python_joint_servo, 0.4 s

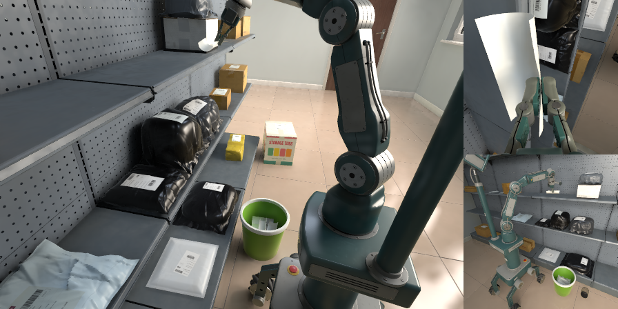R joints 32 17 63 20 80 -136, 529 -239 1265, 46 12 -88, -85 -22 -48, 1. Base. Camera 169 644 1356, 28 -82 -49, -94 -34 3
arm.servo_j([0.555, 0.297, 1.101, 0.357, 1.395, -2.376])
arm.gripper.move(0.001)
base.move(0.000, 0.000, 0.000)

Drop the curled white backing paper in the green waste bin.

arm.servo_j([0.552, 0.294, 1.104, 0.354, 1.393, -2.374])
arm.gripper.move(0.000)
base.move(0.001, -0.018, -0.002)
